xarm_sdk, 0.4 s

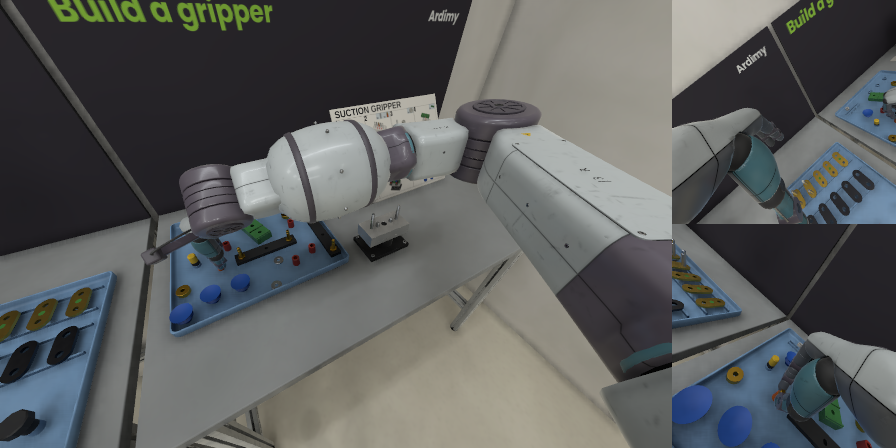R 628 159 44, 5 3 -100, 85 52 6, 0, tips 21 44 153, 25 69 154, 9 54 89. L 506 547 357, 0 0 -100, -100 0 0, 119, tips 21 14 152, 30 -130 154, 6 -130 154. Base. Head -15 42. Camera 237 -22 448, 72 -19 -67, -26 -97 0
right.set_servo_cartesian([628.4, 159.2, 43.7, 176.8, 0.0, 121.4])
right.set_gripper_position(0)
right.move_thumb(21.2, 43.7, 152.6)
right.move_index(24.6, 68.7, 154.4)
right.move_middle(8.8, 54.2, 89.4)
left.set_servo_cartesian([505.6, 547.2, 356.8, -179.9, 0.0, -90.0])
left.set_gripper_position(850)
left.move_thumb(21.4, 13.5, 151.9)
left.move_index(29.9, -129.6, 153.6)
left.move_middle(5.7, -130.1, 154.5)
base.move(0.0, 0.0, 0.0)
head.move(-14.9, 41.7)

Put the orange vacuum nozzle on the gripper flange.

right.set_servo_cartesian([627.4, 133.7, 85.4, 176.8, 0.0, 121.4])
right.move_thumb(23.1, 54.0, 149.2)
right.move_index(26.4, 58.5, 150.8)
right.move_middle(8.8, 54.3, 83.3)
left.set_servo_cartesian([505.5, 547.2, 356.9, -180.0, 0.0, -90.0])
base.move(-0.1, -0.2, 0.0)
head.move(-14.8, 41.7)
